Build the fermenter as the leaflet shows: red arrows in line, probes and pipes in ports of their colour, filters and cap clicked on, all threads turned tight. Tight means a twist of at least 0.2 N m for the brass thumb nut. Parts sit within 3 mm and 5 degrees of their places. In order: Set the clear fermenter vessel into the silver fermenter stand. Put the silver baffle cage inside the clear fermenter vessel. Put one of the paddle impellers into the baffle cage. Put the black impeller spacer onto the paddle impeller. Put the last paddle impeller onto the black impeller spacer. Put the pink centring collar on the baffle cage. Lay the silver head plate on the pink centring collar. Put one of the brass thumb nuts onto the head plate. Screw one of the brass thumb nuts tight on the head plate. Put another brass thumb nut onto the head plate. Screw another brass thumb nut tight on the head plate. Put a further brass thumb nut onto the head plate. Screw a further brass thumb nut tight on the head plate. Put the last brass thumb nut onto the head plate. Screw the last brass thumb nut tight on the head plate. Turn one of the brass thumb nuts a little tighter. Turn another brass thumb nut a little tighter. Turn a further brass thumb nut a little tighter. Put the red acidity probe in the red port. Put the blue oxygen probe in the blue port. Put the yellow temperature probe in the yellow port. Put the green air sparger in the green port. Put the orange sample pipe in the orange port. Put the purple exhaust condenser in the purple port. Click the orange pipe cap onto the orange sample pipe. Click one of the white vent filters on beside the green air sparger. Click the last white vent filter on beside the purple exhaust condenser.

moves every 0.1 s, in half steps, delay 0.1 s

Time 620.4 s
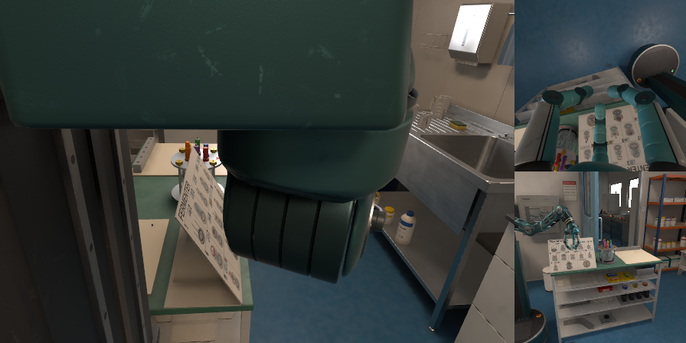C525 R572584448500600500431500428026t500479652i518511652m482511652e536557380

B445504442
B449503446
B452503452
R499500502 B457502457
B461502461
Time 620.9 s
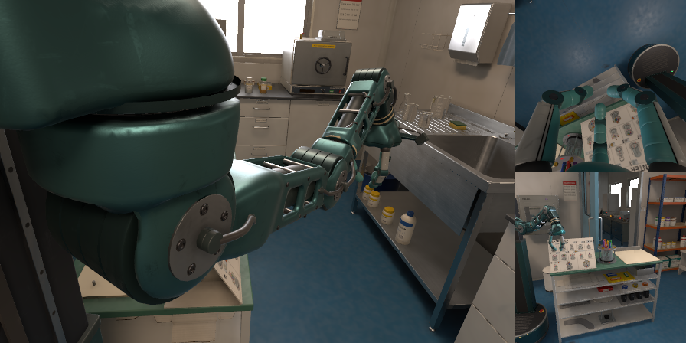C525 R574584428500600500418500442026t500479652i518511652m482511652e526557370

B465501467
R504502501 B469501471
B474501476
B479500480
B484500486
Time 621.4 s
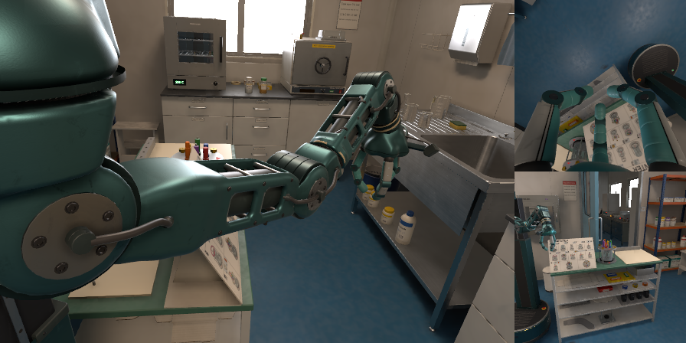C525 R572584414500600500411500455026t500479652i518511652m482511652e516556363

R500502502 B489500490
B494500493
hold
R502500498
hold
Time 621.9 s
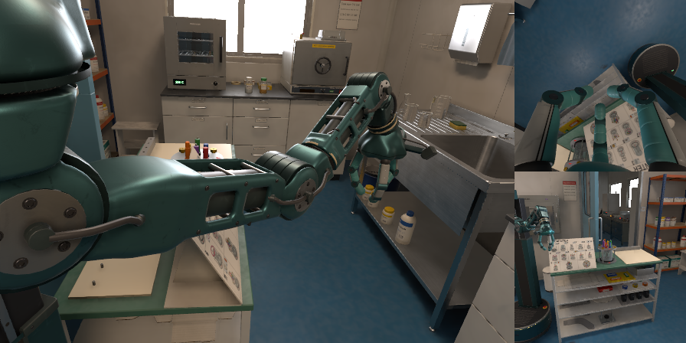C525 R570584413500600500410500457026t500479652i518511652m482511652e513556363

hold
hold
hold
hold
hold
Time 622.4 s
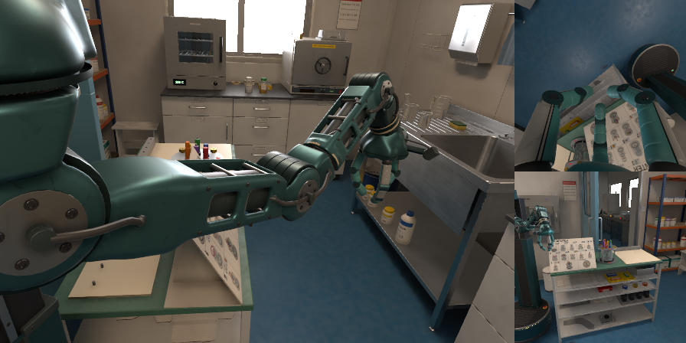C525 R570584412500600500410500457026t500479652i518511652m482511652e514556363

B499500504
B496500513
B493500526
R495498503 B489500538
B486499549
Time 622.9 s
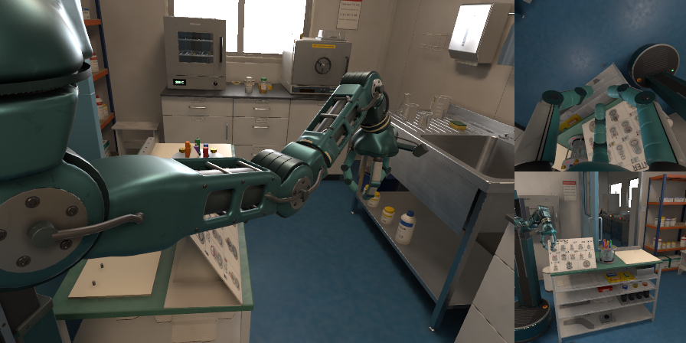C525 R562584420500600500412500452026t500479652i518511652m482511652e508556368

R495500503 B483499559
R495500503 B481499567
B479498574
B477498581
B475498585
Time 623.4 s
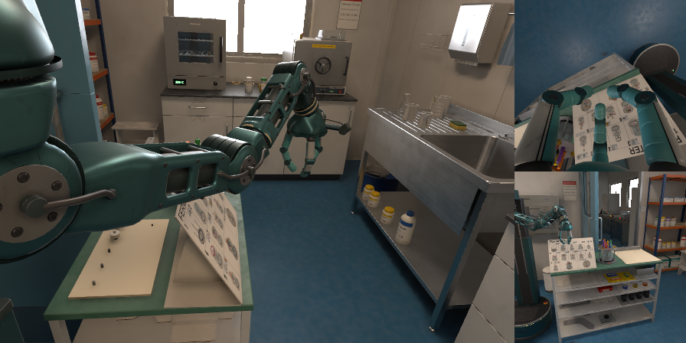C525 R524584448500600500425500433026t500479652i518511652m482511652e483556384

R497498501 B474498587
B474498589
B475497589
B475497586
B476498581
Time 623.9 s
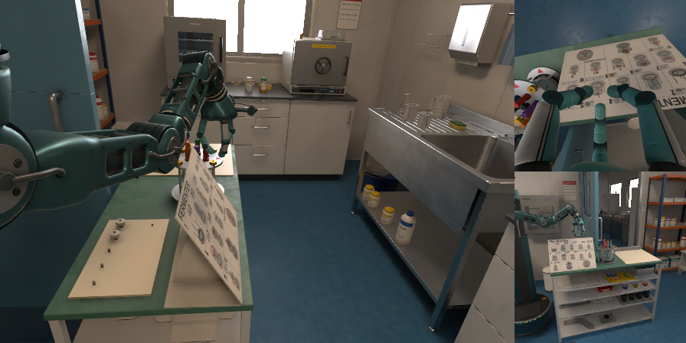C525 R471584468500600500446500416026t500479652i518511652m482511652e454556395

B478498573
R503500497 B480498567
B483498559
B486498548
R504500500 B489499537
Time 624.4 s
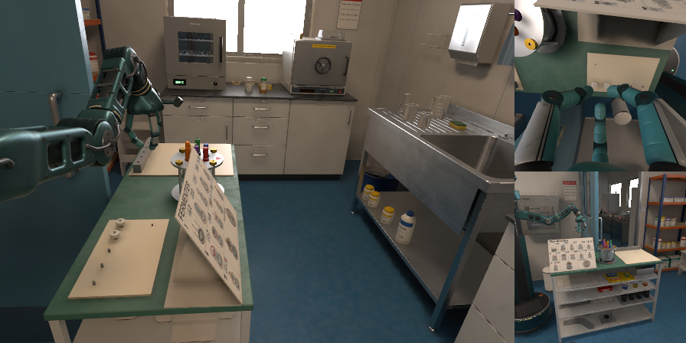C525 R422584473500600500468500405026t500479652i518511652m482511652e421556398

B492499525
R506500499 B495499514
R506500499
hold
R503500501
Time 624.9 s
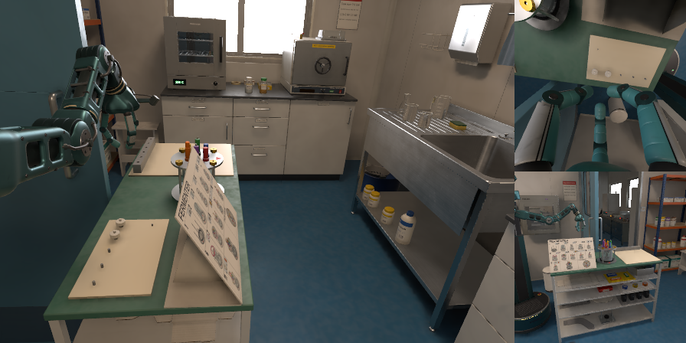C525 R410584472500600500474500403026t500479652i518511652m482511652e410557397

hold
hold
hold
R494514494t500494500i505503500m495503500 B500500500
R489532488500498500500t500491500i508505500m492505500
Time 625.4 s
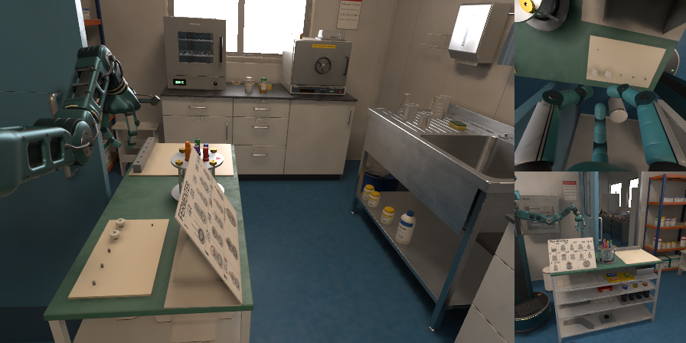C525 R410584473500600500474500403026t500478652i519511652m482511652e411557397

R483562482
R481582481500498500500
R477598478500498500500
R476600476500496500500
R478602475
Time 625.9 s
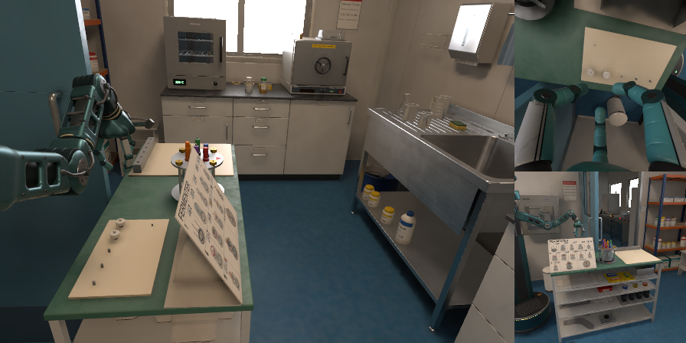C525 R404605467500600500476500403044t500470652i526515652m474515652e408573390

R478602475500498500500
R477602474500498500500
R478600475500496500500
R481598476
R484592479501498502500
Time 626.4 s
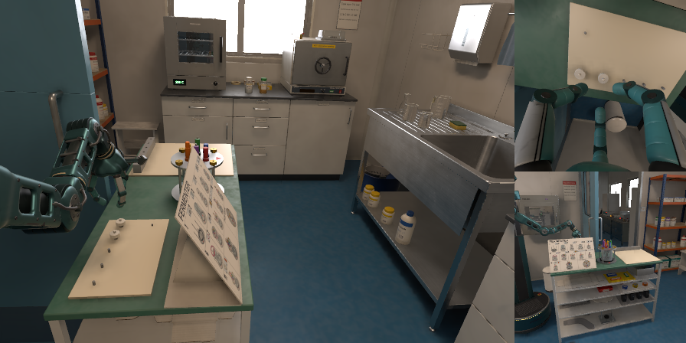C525 R399631461500600499479500402044t500470652i526515652m474515652e406586380

R490576485
R494554494
R497528499
R499510498
hold
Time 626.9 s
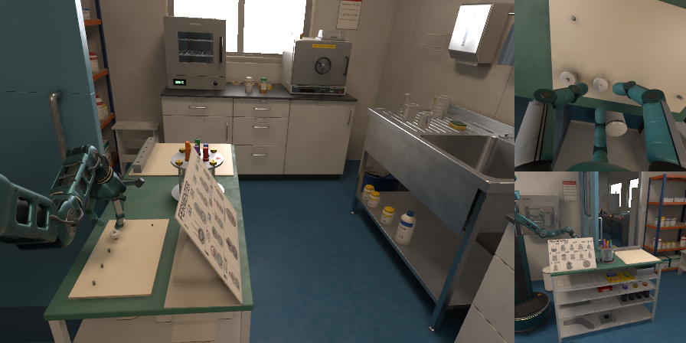C525 R397643459500600500479500402044t500470652i527515652m474515652e406590377

hold
R500514500
R499528498
R501534497
R500532500
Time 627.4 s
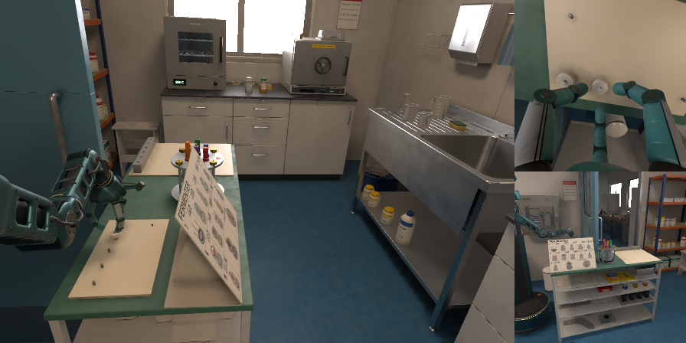C525 R397648459500600500479500402044t500470652i527515652m474515652e406590377

R500532500
R500530500
R502520499
R500508500
hold
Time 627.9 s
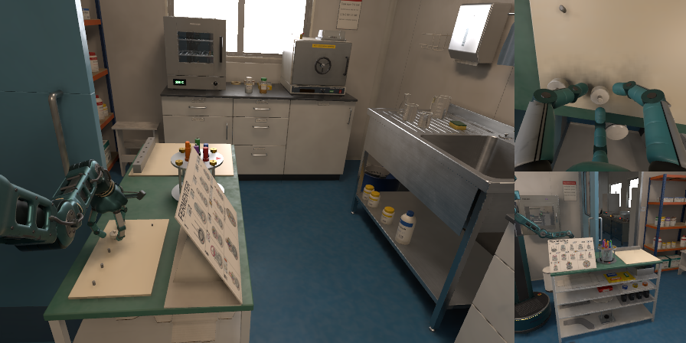C525 R397653459500600500479500402044t500470652i527515652m474515652e406590377

hold
Rt500502500i498499500m502499500
Rt500504500i496498500m504498500
Rt500504500
Rt500504500i496498500m504498500
Rt500504500i496498500m504498500
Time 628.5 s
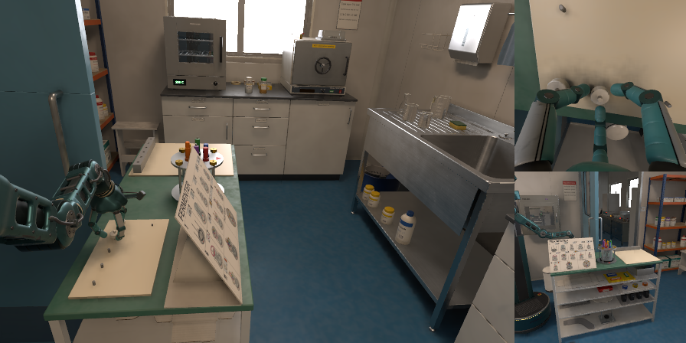C525 R397654459500600500479500402036t500474652i523513652m477513652e406590377

Rt500504500i496498500m504498500
Rt500504500i496498500m504498500
Rt500504500i496498500m504498500
Rt500499500i499500500m504498500
Rt500501500i499499500m501500500
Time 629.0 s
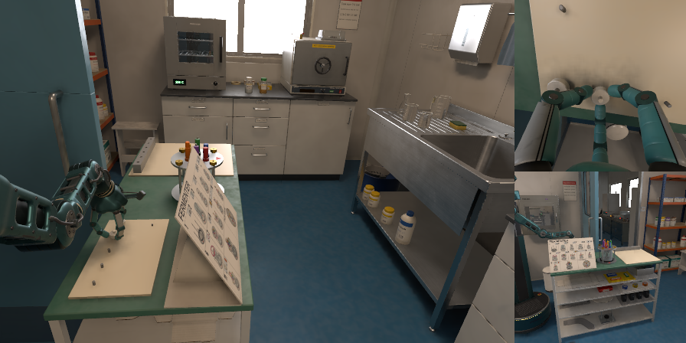C525 R397654459500600500479500402027t500478653i519511653m482511653e406590377

Rt500510496i487492494m512493494
Rt500520491i476486486m522487486
R500498500i476486485m523487486
R502480499t500518491
R503460501m521488487
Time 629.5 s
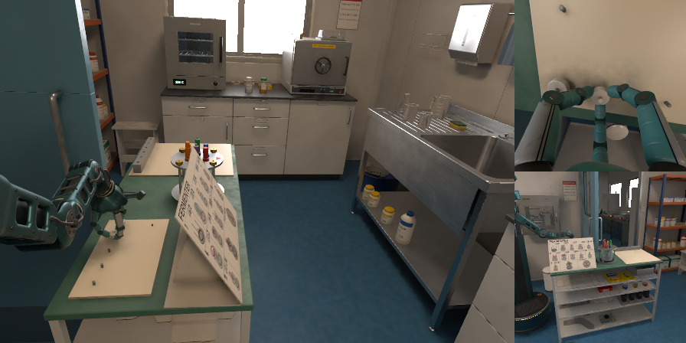C525 R397653459500600500479500402023t500479652i518510652m484509652e406590377

R508438502t500518491
R518424504500502500500
R534412509500506500500
R550410512499510498500t500521489i474485483m524486484
R558408515499512498500t500523488i472483481m527484482
